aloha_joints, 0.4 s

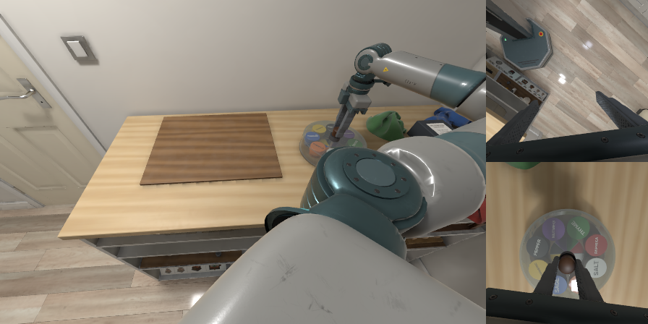R joints 90 124 -89 108 -90 90 130, 177 -735 110, 0 -1 -100, -58 82 0, 35. L joints -1 116 14 129 118 -83 41, 378 423 272, 0 0 -100, 0 100 0, 128. Torso joints 730. Base. Head -51 49. Camera 101 -61 573, 42 -51 -75, -77 -64 0
[-0.021, 2.017, 0.246, 2.257, 2.054, -1.451, 0.718, 1.00, 1.563, 2.156, -1.557, 1.893, -1.571, 1.577, 2.266, 0.27, 0.730, 0.000, 0.000, 0.000, -0.881, 0.848]

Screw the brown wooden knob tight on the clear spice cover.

[-0.021, 2.018, 0.246, 2.258, 2.054, -1.450, 0.719, 1.00, 1.568, 2.157, -1.568, 1.889, -1.565, 1.571, 2.709, 0.23, 0.730, 0.000, 0.000, 0.000, -0.881, 0.848]
